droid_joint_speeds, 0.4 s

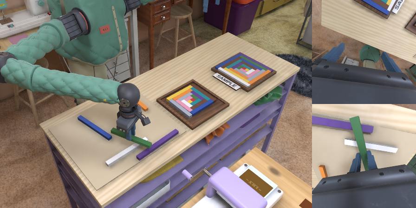R joints 118 62 -117 93 102 -87 15, 792 -508 84, -1 0 -100, 23 -97 0, 19. L joints 116 59 -86 114 113 -108 59, 630 301 291, 0 0 -100, 0 -100 0, 110. Torso joints 466. Camera 1384 -1062 983, -47 57 -67, 77 64 0

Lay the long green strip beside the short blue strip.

[-0.12, -0.35, 0.11, -0.01, 0.07, 0.10, -0.67, 0.84, 0.00, 0.00, 0.00, 0.00, 0.00, 0.00, 0.00, 0.00, 0.001]
